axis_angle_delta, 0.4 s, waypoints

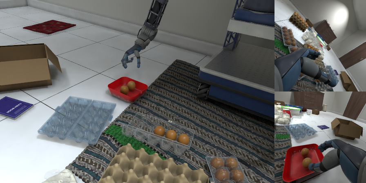R 416 -607 132, 44 43 -79, 71 -71 0, 51, tips 13 7 105, 20 71 105, 5 71 105, -9 34 55. L 565 53 256, 11 -98 14, -98 -9 18, 81, tips 13 10 103, 18 -89 104, 3 -89 105, -11 -90 102. Camera 1249 -39 592, -72 -45 -52, -57 82 7

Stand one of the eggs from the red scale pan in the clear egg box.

right position: 0.0 0.0 -3.1; rotation: -0.38 -0.22 -0.90 0.1; gripper: 5.1; thumb: 0.0 0.0 0.0; index: 0.0 -0.1 0.0; middle: 0.0 0.0 0.0; ring: 0.0 0.0 0.0
left position: 0.0 0.0 -3.1; rotation: 0.38 0.88 0.29 0.1
